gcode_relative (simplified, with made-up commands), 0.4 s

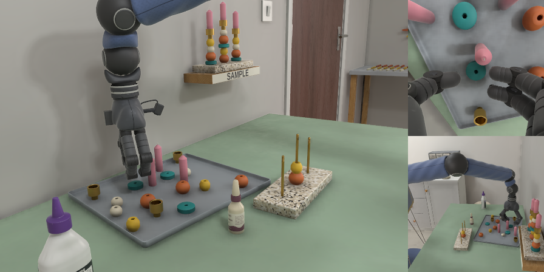R 937 -246 41, -1 0 -100, -75 67 1, 40, tips 0 -34 164, 15 27 159, -15 28 159. Base. Camera 461 391 343, 40 -87 -27, -91 -41 -4

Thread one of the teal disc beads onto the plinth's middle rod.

G91 G1 X-0.5 Y0.0 Z-4.7 A0.0 B0.0 C0.0 S38.7
M100 (thumb) 0.0 3.2 -2.1
M100 (middle) 0.0 -1.3 -0.1
